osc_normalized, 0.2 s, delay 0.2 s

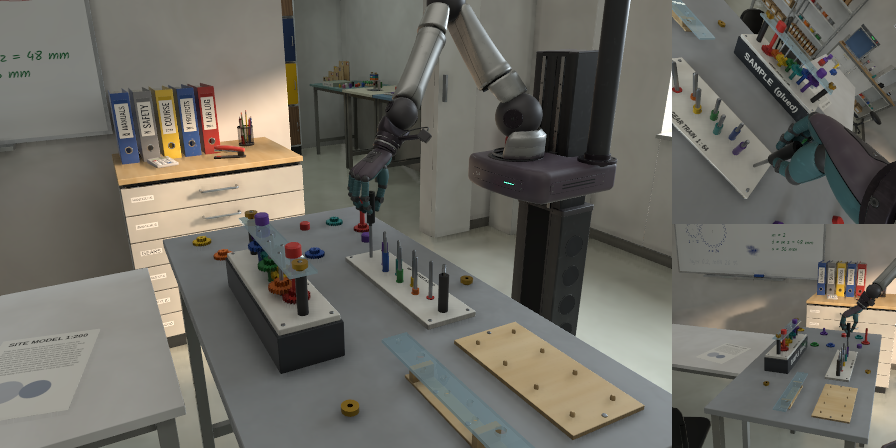R 488 -8 142, 0 0 -100, 97 25 0, 12, tips 16 34 124, 22 61 125, 3 61 125, -12 56 122, -27 58 110. Base. Camera 1060 1052 532, -39 -86 -34, -91 42 -4

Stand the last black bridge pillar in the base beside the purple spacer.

[0.002, -0.001, -0.151, 0.000, 0.000, 0.000, 1.00, 0.003, 0.007, -0.003, -0.001, -0.007, -0.004, 0.000, 0.000, 0.000, 0.000, 0.000, 0.000, 0.000, 0.000, 0.000, 0.000, 0.000, 0.000]
